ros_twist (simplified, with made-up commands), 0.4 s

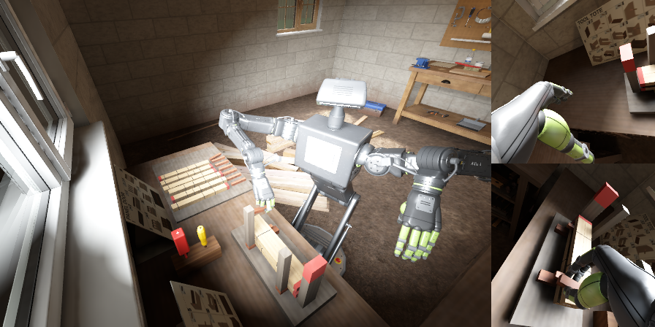R 418 -59 188, 0 0 -100, 45 89 0, 11, tips 15 34 124, 24 59 126, 6 60 125, -10 43 56, -22 42 51. L 386 383 361, 0 0 -100, -97 -26 0, 96, tips 15 12 123, 21 -106 124, 4 -106 125, -13 -107 122, -28 -104 102. Base. Camera 940 351 896, -57 -57 -59, -69 72 -3

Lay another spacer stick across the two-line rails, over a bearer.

right_twist: {linear: {x: 0.031, y: 0.270, z: -0.015}, angular: {x: 0.00, y: -0.01, z: 0.38}}
right_gripper: {position: 0.000}
right_thumb: {thumb_x: 0.000, thumb_y: 0.000, thumb_z: 0.000}
right_index: {index_x: 0.000, index_y: 0.000, index_z: 0.000}
right_middle: {middle_x: 0.000, middle_y: 0.000, middle_z: 0.000}
right_ring: {ring_x: 0.000, ring_y: 0.000, ring_z: 0.000}
right_little: {little_x: 0.000, little_y: 0.000, little_z: 0.000}
left_twist: {linear: {x: 0.000, y: 0.001, z: 0.000}, angular: {x: 0.00, y: 0.00, z: 0.00}}
left_gripper: {position: 0.096}
left_thumb: {thumb_x: 0.000, thumb_y: 0.000, thumb_z: 0.000}
left_index: {index_x: 0.000, index_y: 0.000, index_z: 0.000}
left_middle: {middle_x: 0.000, middle_y: 0.000, middle_z: 0.000}
left_ring: {ring_x: 0.000, ring_y: 0.000, ring_z: 0.000}
left_little: {little_x: 0.000, little_y: 0.000, little_z: 0.000}
cmd_vel: {linear: {x: 0.000, y: 0.000}, angular: {z: 0.000}}
